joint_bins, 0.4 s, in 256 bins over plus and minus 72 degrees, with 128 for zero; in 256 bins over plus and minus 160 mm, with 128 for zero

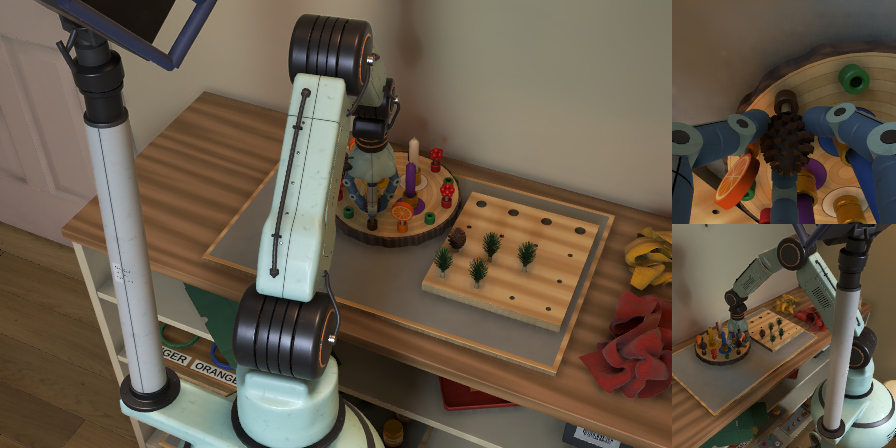R joints -12 32 102 -1 39 -13, 485 111 101, 1 1 -100, 90 44 1, 25, tips 0 -19 146, 19 11 146, -18 11 146. Torso joints 296. Base. Camera -690 -456 1258, 64 35 -68, 45 -89 -4

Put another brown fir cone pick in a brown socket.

128 130 128 128 126 128 19 128 128 128 128 128 128 128 128 128 128 128 128 128
